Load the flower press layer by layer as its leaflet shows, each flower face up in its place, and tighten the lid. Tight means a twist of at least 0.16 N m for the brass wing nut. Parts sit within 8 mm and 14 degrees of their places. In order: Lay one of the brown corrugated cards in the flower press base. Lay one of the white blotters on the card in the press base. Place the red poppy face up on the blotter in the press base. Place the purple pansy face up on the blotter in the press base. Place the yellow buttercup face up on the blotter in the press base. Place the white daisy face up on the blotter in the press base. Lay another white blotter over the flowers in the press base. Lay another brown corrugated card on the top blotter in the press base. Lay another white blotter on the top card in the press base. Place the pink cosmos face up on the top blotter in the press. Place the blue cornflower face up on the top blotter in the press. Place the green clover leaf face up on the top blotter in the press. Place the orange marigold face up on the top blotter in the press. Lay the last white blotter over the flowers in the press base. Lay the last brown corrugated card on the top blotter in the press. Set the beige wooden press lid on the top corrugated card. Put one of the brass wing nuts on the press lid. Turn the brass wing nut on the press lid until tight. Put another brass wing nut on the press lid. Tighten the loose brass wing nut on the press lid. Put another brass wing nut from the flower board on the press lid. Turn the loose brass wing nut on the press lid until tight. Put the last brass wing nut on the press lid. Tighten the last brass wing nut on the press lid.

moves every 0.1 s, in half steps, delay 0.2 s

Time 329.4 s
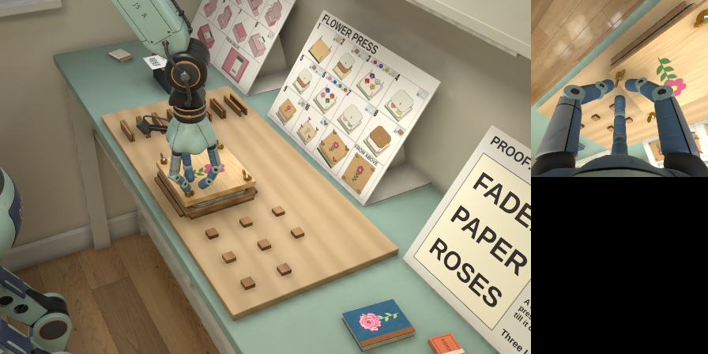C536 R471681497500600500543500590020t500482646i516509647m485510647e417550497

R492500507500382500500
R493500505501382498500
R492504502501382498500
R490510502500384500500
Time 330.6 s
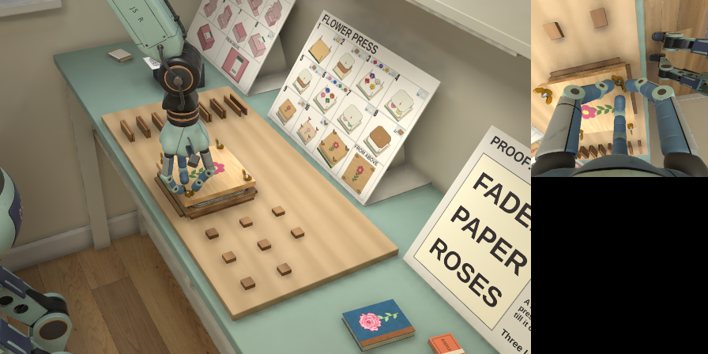C536 R468684499500600500403500523020t500482646i516509647m485510647e418551498

R504506500500558500500
R506504501500584500500
R507502499500600500500
R508500498500608500500
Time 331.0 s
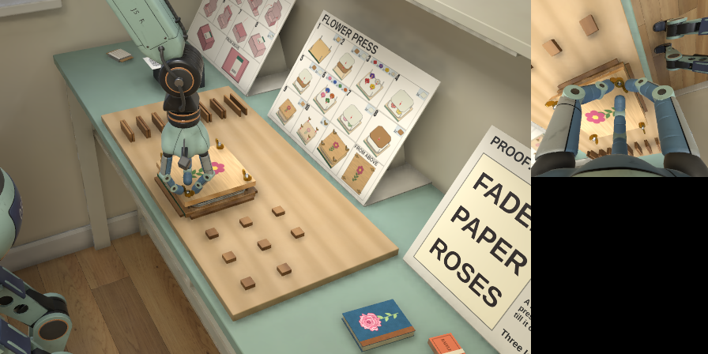C536 R469685499500600500418500558020t500483646i516509647m485510647e419552498

R507500495499610502500
R506500494499610502500t500499500i499500499
R504500493500608500500
R502500492500608500500i498500499
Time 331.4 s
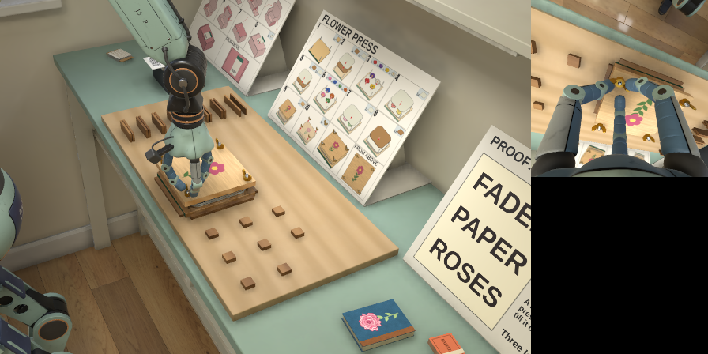C536 R470685498500600500486500599020t500483646i517509647m485510647e420552497

R502500492500610500500t500499501
R500500491500610500500
R498500492500608500500
R497500494500610500500
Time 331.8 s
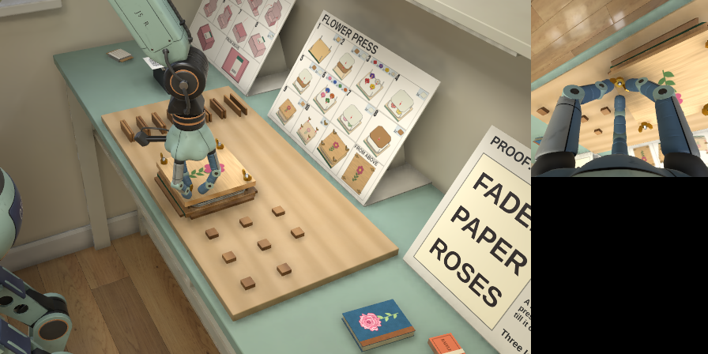C536 R471685497500600500563500578020t500482647i516509647m485510647e420552497

R495500493500608500500i497500500
R494500494502608501500
R493500496502610501500i497500499
R492502498499610502500
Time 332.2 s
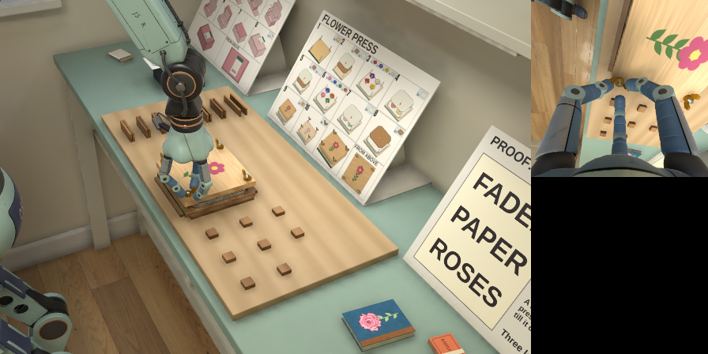C536 R470685495501600500600499507020t500482647i516509647m485510647e419552496

R492502498499610502500
R493500501500610500500
R492500502500610500500
R491500504500608500500
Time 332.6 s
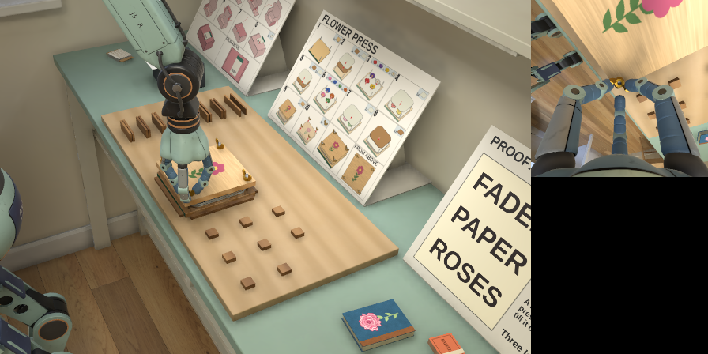C536 R468685495500600500572500431020t500481647i516509646m485510647e419551496

R493500505499608502500t500500499
R496500507499608502500
R496500507500610500500
R498500508500610500500
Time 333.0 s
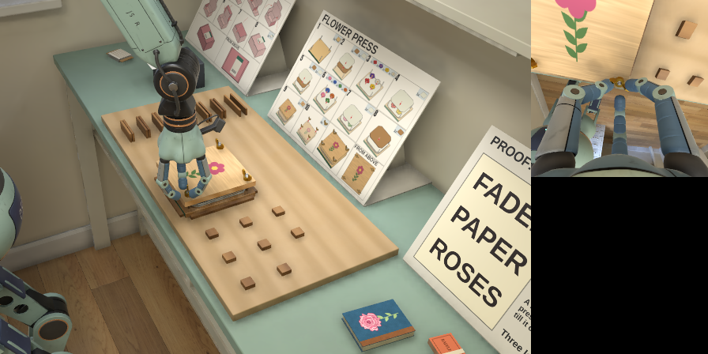C536 R467685496500600500499500400020t500482646i516509646m485510647e418551496

R501500507500610500500t500501500i497500500
R502500508500610500500
R502500508500606500500
R503500506500592500500
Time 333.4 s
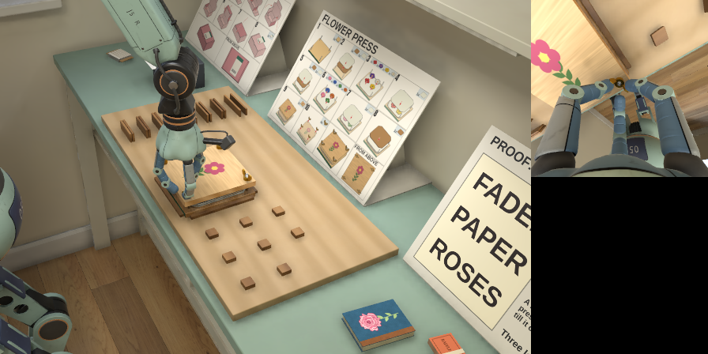C536 R467685498500600500426500433020t500482646i515509647m485510647e418551497

R503500504500566500500i498500499
R500496500500512500500
R497492496500458500500i499500499
R497488494500418500500
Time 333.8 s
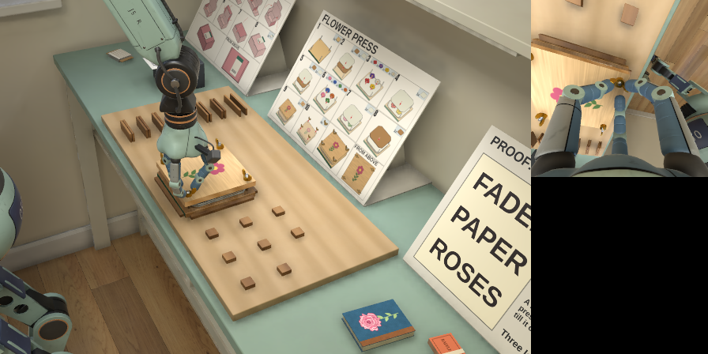C536 R467685499500600500404500471019t500482646i515509647m485510647e418551497

R497486494500396500500i501500500
R499484493500386500500
R501486494500386500500i502500501
R505492496500386500500
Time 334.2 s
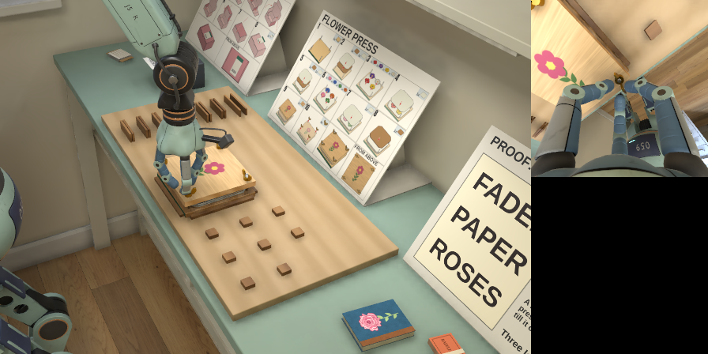C536 R466682497500600500448500415019t500482646i514509646m485510647e416549497

R505498496500386500500
R505500496500386500500
R504500497501384498500
R503500499501386498500
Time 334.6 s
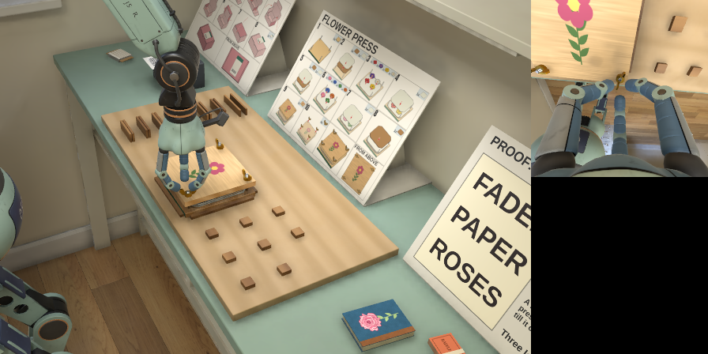C536 R467681496500600500531500405020t500482646i516509647m485510647e416549496

R503500499500386500500
R502502501500386500500
R502502501500386500500
R500500500500384500500
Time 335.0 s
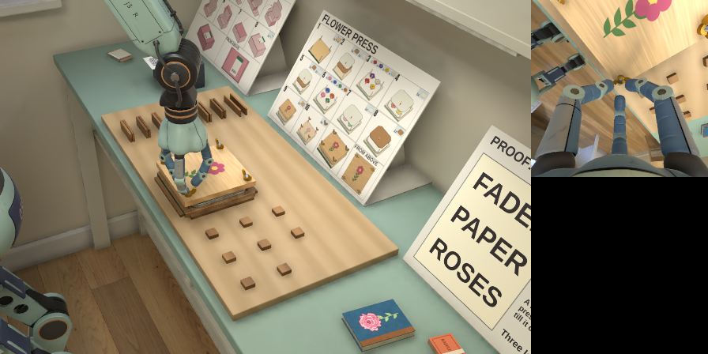C536 R468681496500600500592500460020t500482646i516509647m485510647e416549496

R501500498500384500500
R501500498500386500500
R501500498500386500500
R501500498500386500500
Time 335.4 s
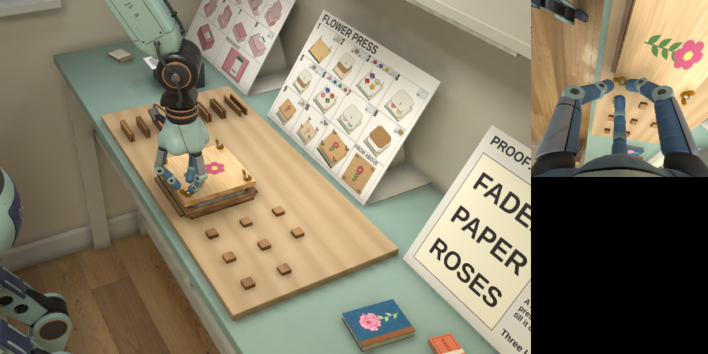C536 R468681496500600500590500544020t500482646i516509647m485510647e416549496

R504500497501384498500
R504500497501384498500
R504500497500386500500
R505500498500384500500
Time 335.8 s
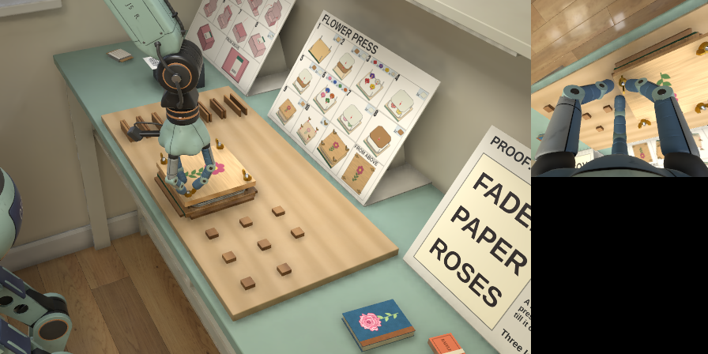C536 R469681495500600501525499597020t500482646i516509647m485510647e416549496

R507500499501386498500
R506504501501386498500
R507510504498390499500
R506516506498404499500
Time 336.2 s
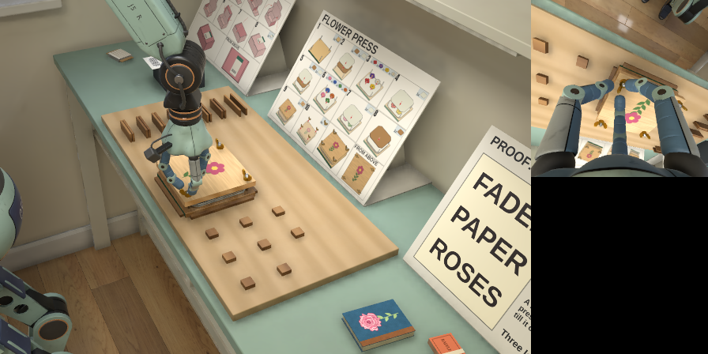C536 R470682495500600501443499582020t500482646i516509647m485510647e417550496

R503518506501428498500
R501512503500460500500
R500504500500486500500
hold
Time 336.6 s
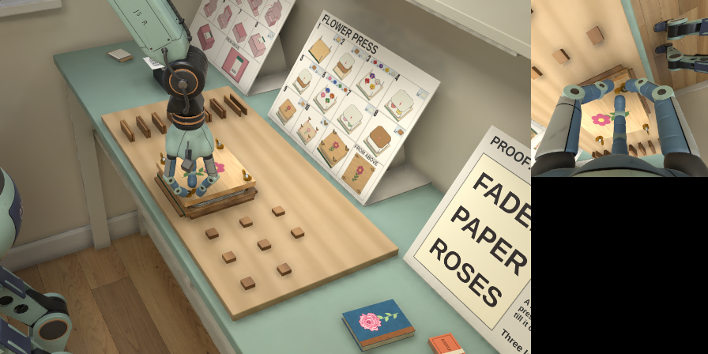C536 R471685496500600500408500540020t500482646i516509647m485510647e420552496

hold
R499502497500528500500
R497504496500560500500
R496504495500586500500
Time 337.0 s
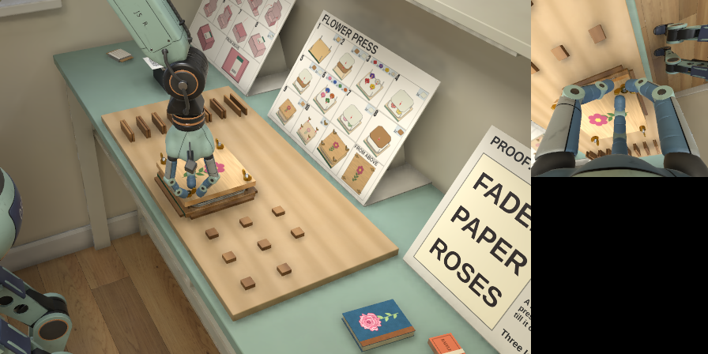C536 R471685496500600500412500547020t500482646i516509647m485509647e420552496

R494502494500604500500
R493500496499614502500
R490500497499614502500
R491500500500616500500m500498499
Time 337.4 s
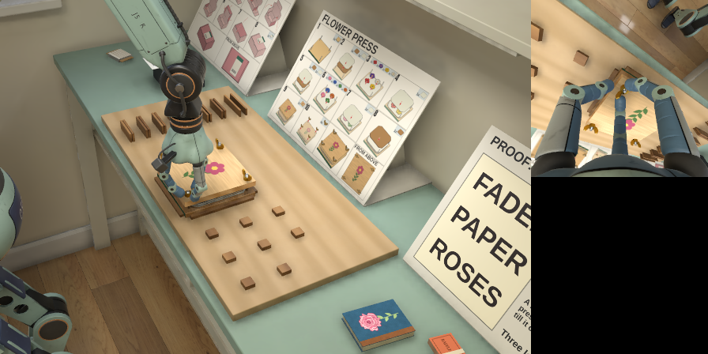C536 R469686495500600500466500594020t500482646i516508647m484511647e420552496

R491500500500616500500i499502499
R492500502500616500500m500497499
R493500505500614500500
R494500506501614503500i498502500
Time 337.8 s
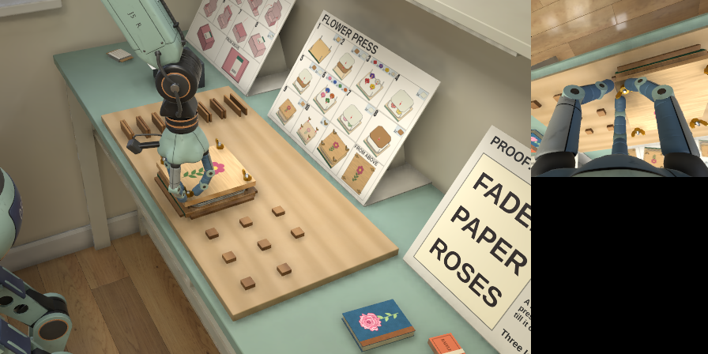C536 R467686495501600500558500581020t500482646i516508646m484510647e419551496

R496500507501616503500m501497499
R498500508500616500500i498503500
R498500508500614500500
R501500507500616500500
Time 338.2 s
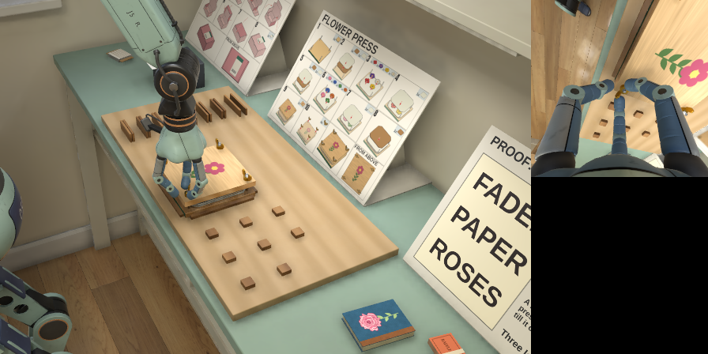C536 R466686497500600500598500519020t500482646i516508646m484509646e418551497

R502500508500616500500
R505500507500614500500i499502500
R506500506500614500500m502498500
R506500506500616500500
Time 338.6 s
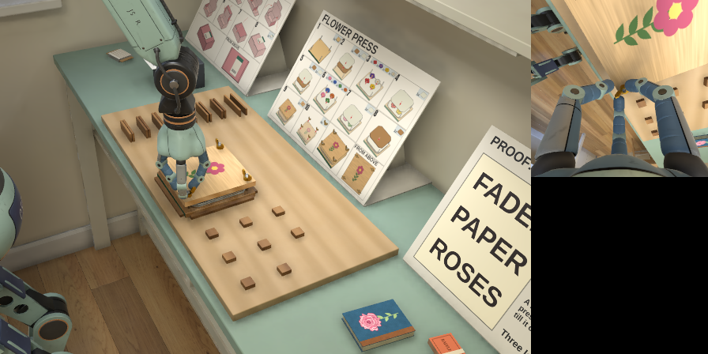C536 R467686499500600500578500438020t500482646i516509646m484508646e418551497

R507500504500616500500m502499500
R508500502502616501500
R509500500502616501500i499502501
R508502498499616502500
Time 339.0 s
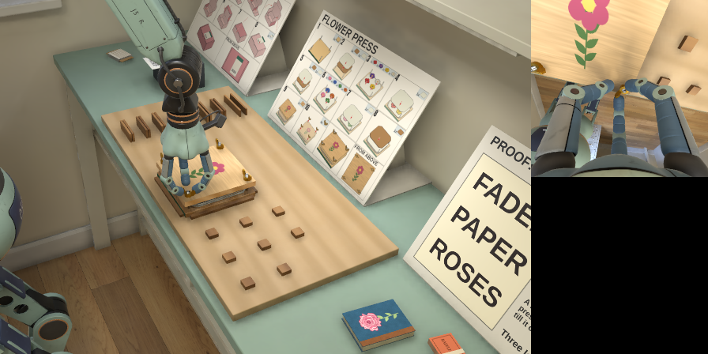C536 R468686499500600500503500400020t500482646i516509646m484508647e419552498

R509502496499614502500m502499499
R507500495500614500500
R506500494500610500500
R503500495500596500500m502499499
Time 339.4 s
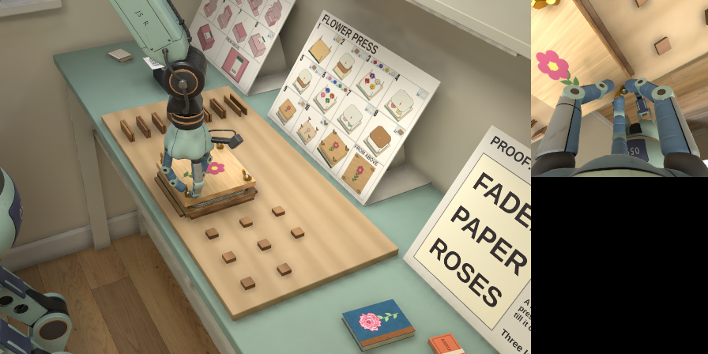C536 R470686499500600500426500432019t500482646i515509647m484509647e420553497

R503500495500568500500
R501496498500512500500
R498492504498456499500
R497488505498418499500i499501499
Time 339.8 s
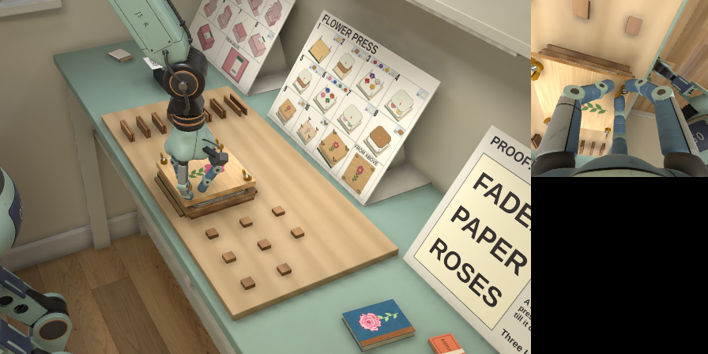C536 R471685498500600501404500472020t500482646i515510647m485509647e420553497

R494486506500396500500i500500499m500500499
R493484505500386500500i501499499m499501500
R494486503500386500500i501499500
R494492499500384500500i501499500m499501501
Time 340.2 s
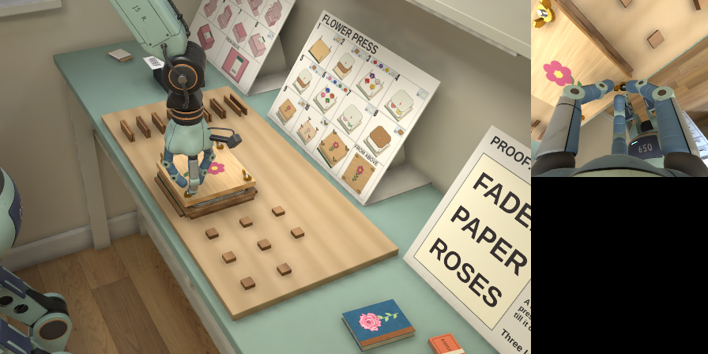C536 R470683499500600500446500416019t500482646i515510646m486508646e418551497

R495498497500386500500
R496500498500386500500
R496500498500384500500
R496500498500386500500
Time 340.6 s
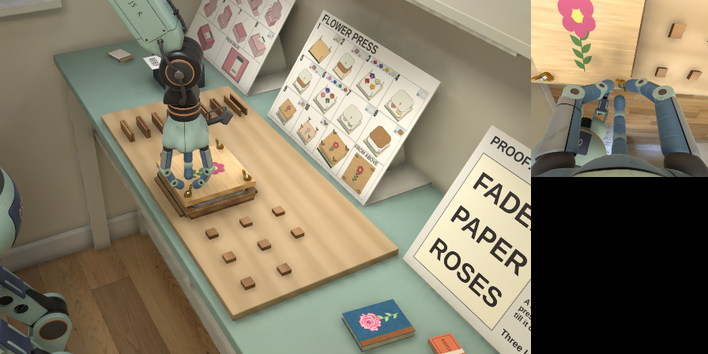C536 R469681499500600500529500404020t500482646i515509646m485509647e416550497

R499500497500386500500
R501500498502386501500
R500500500502386501500
R498500499501386498500
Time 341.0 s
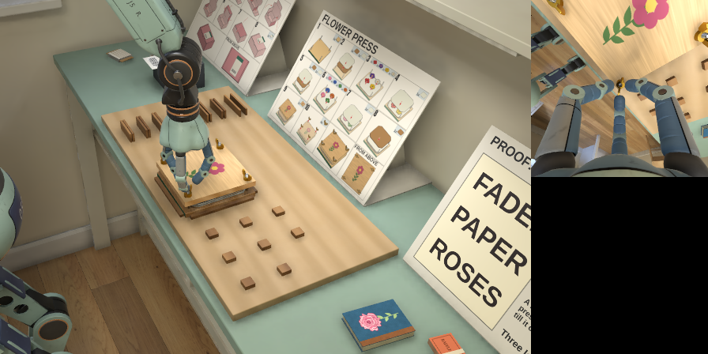C536 R468681498500600500592500460020t500482646i515509646m485509647e416550497

R498500499501386498500
R497500501500386500500
R497502501500386500500
R497500501500386500500
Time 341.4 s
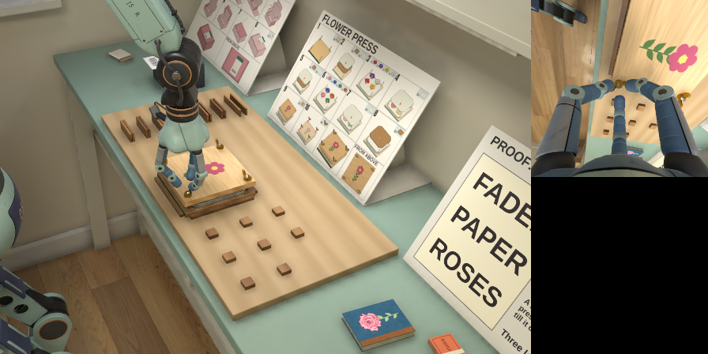C536 R468681498500600500590500543020t500482646i515509646m485509647e416549497

R496500498500386500500
R496500498501386498500
R495500497501386498500
R495500497498386499500
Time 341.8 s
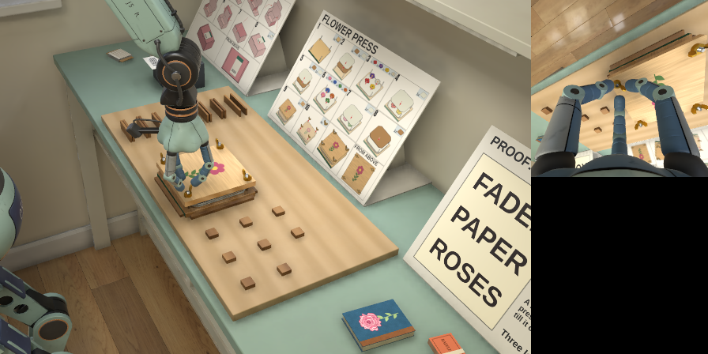C536 R467682498500600501525499597020t500482646i515509646m485509647e416549497

R496500495498386499500
R499504493500384500500
R500510491500388500500
R502516492501406498500
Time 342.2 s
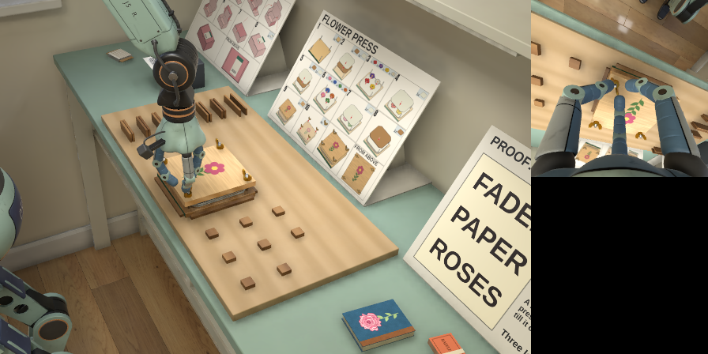C536 R466682497500600500443500582020t500482646i515509646m485509647e416549497

R503518495501430498500
R501512498500460500500
hold
R500500500500498500500
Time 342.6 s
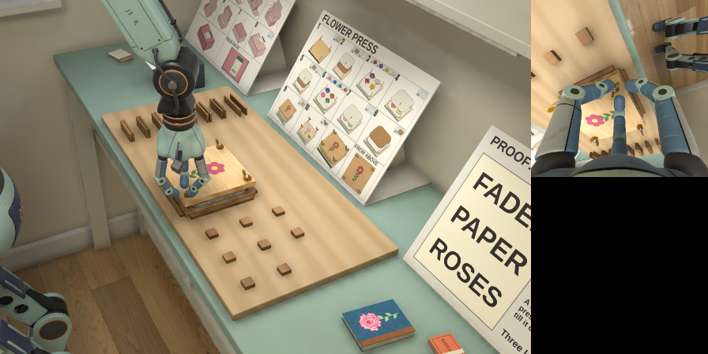C536 R467685496500600500409500542020t500482646i515509646m485509647e418551496

hold
hold
R499502502500528500500
R497506505500560500500
R498504508500586500500
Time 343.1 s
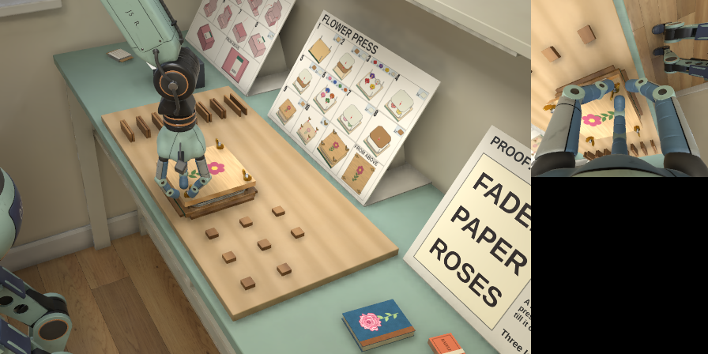C536 R467685496500600500410500543020t500482646i515509646m485509647e418551496

R498502508500604500500
R501500507499612502500
R502500508499614502500m499499500
R502500508500616500500
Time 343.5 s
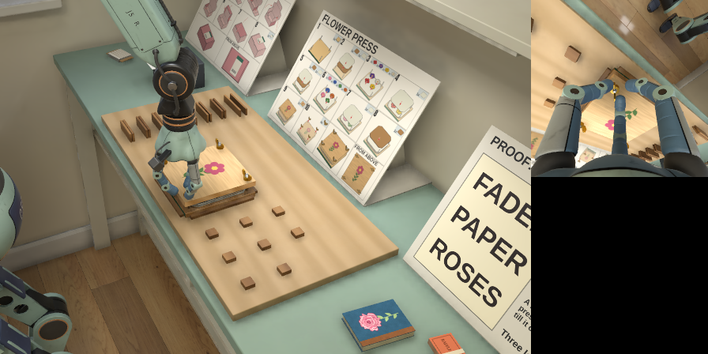C536 R466686497501600500457500590020t500482647i515509646m485510647e418551497

R505500507500616500500m499498500
R506500506502616501500
R507502504500616500500t500501500m499498500
R508500502500616500500
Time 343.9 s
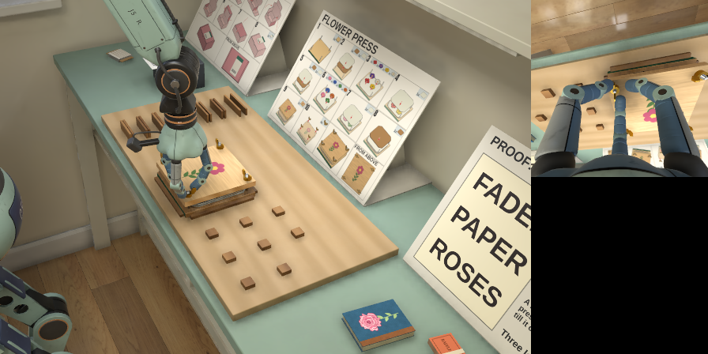C536 R467686499500600500541500591020t500481647i515509646m485510647e419551498

R509500500500614500500
R510500498502616501500m499498500
R508500498502616501500
R507500495499614502500m498498500
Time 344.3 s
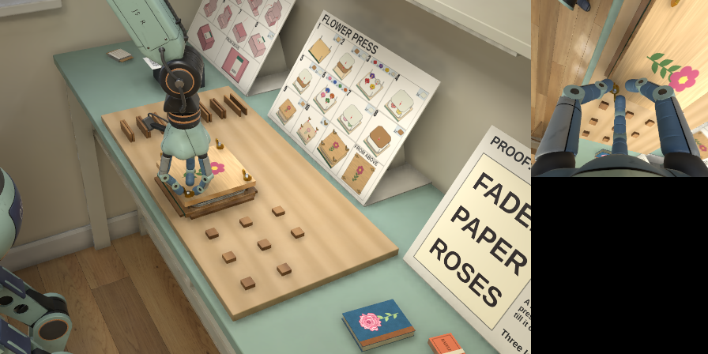C536 R469686499500600500596500528020t500481647i515509646m485510647e420552498

R506500494499616502500t500502499
R504502493500616500500
R502500492500616500500m499498500
R500500491500616500500
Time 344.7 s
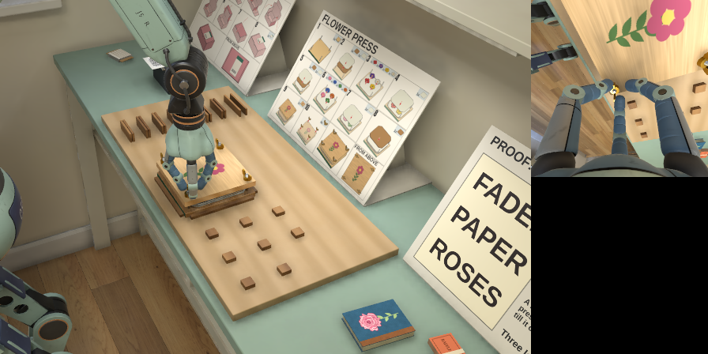C536 R471686498500600500583500445020t500482647i515509646m484509647e420553497

R500500491500616500500
R498500492500616500500m499497500
R495500493499614502500
R494500494499614502500
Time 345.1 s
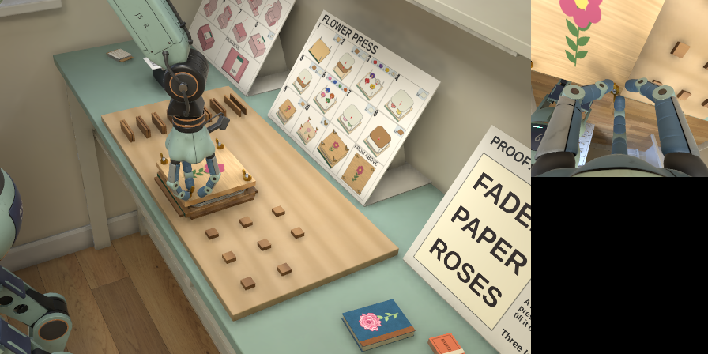C536 R471686496500600500511500401020t500482647i515509646m484509647e420553496

R493500496500616500500
R492500498500616500500
R492500498499612502500
R493500501499596502500
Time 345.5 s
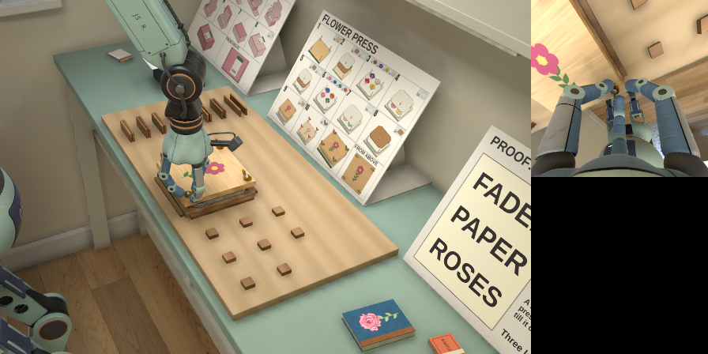C536 R469686495500600501432501427020t500482646i515509646m484509647e420552496

R495500502500568500500
R500496500500512500500m500498499
R504492500500456500500
R507488499500418500500m500499499
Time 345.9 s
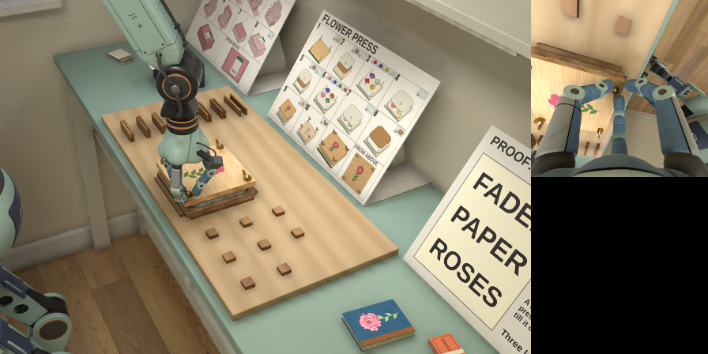C536 R468686495500600501402500478020t500482646i515509646m484508647e419552496

R508486502500396500500t500499500
R507486504501386498500m500501500
R504488505501388498500m500502500
R503492504500386500500m500502500
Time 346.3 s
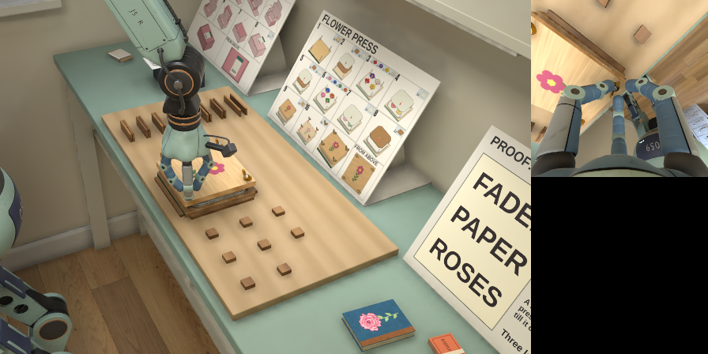C536 R469683495500600500436500424019t500483646i515509646m484507646e418551496

R502496505500386500500m500501500
R502500505501384498500
R500500504501384498500
R498500504500386500500
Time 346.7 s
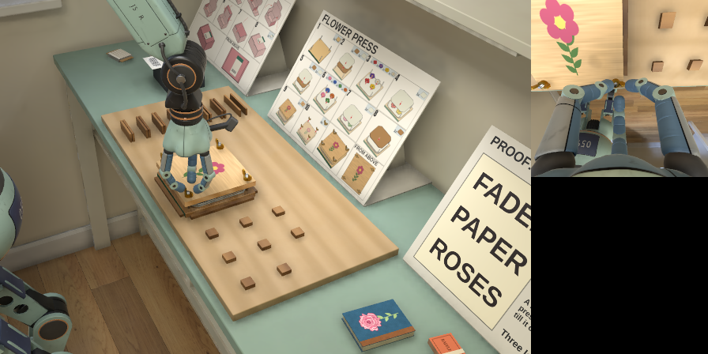C536 R470682496500600500516500401020t500482646i515509646m484509646e417550496

R499500502500386500500
R500500500500384500500
R500500500501384498500
R499500502501386498500
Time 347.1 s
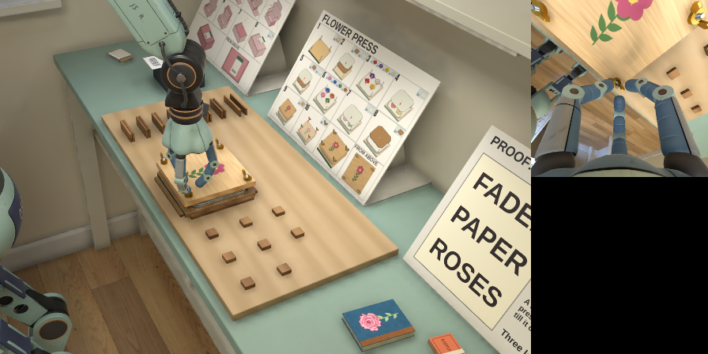C536 R470682497500600500591500458020t500482646i515509646m484509646e417550497

R499500502500386500500
R502500501500388500500
R502500501500386500500
R501500503500384500500
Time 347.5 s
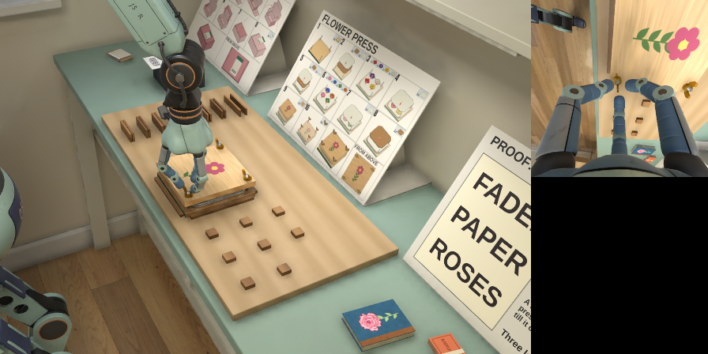C536 R470682497500600500595500531020t500482646i515509646m484509646e417550497

R503500504500386500500
R502500505501388498500
R502500505501386498500
R499500506501386498500
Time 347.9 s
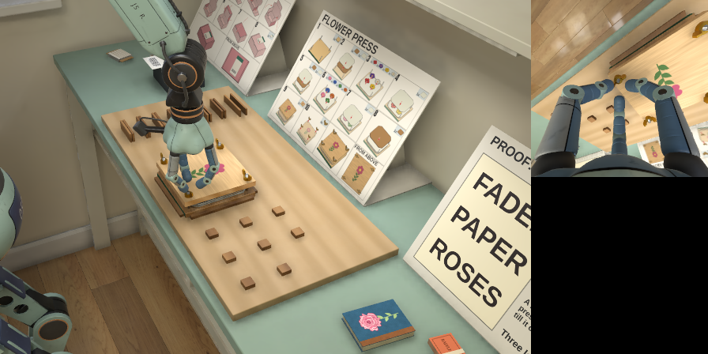C536 R470682498500600500539500592020t500482646i515509646m484509646e417550497

R497500505500384500500
R495504504498384499500
R494510503501390498500
R492516502500406500500
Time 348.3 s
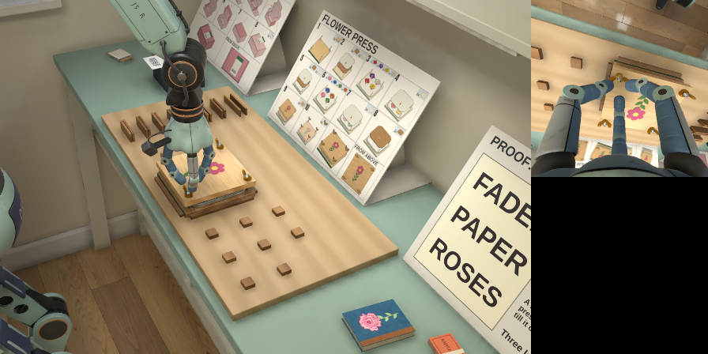C536 R470682499500600500455500589020t500482646i515509646m484509646e417550497

R493518501500428500500
R497512501500460500500
R500504500500486500500
hold
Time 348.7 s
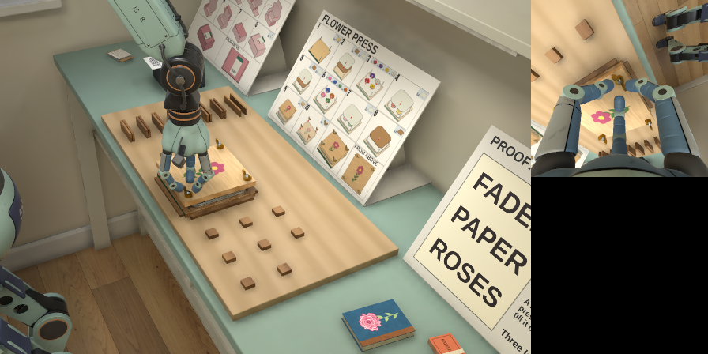C536 R468685499500600500411500546020t500482646i515509646m484509646e419552498

hold
R503502499500528500500
R504506500500560500500
R505504498500586500500
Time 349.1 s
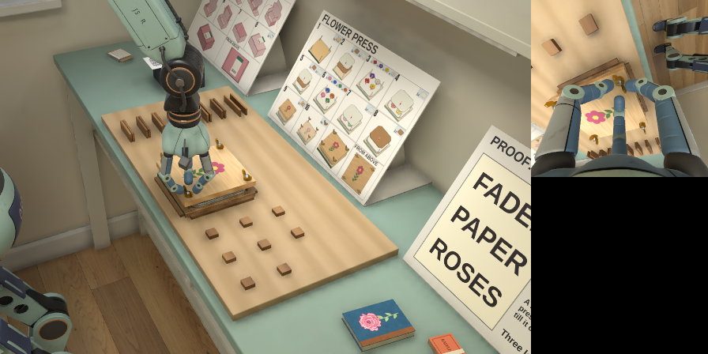C536 R469685499500600500411500546020t500482646i515509646m484509646e419552498

R506502497500604500500
R507500495500610500500m500500501
R506500494499612502500t500502499i497498498m502499499
R504500493499614502500t500505498i492496497m506497497
